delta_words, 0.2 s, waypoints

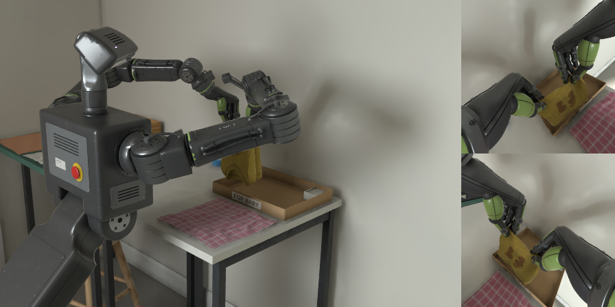R 72 507 1780, -21 96 17, 47 -5 88, 0, tips 15 38 125, 24 51 126, 4 53 127, -13 48 122, -28 49 109. L 10 508 1850, 17 97 -19, -88 6 -46, 1, tips 18 -36 125, 21 -53 126, 3 -52 126, -13 -47 122, -28 -49 109. Base. Camera 753, 1 31 95, 100 -2 0

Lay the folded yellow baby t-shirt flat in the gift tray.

R right 1 down 6 near 2 tipaway 0t503524490i495487494m500491495r500500500l500500500 L down 6 tipaway 0 close 1t500473490i498514495m501508496r500500500l500499500 B500500500
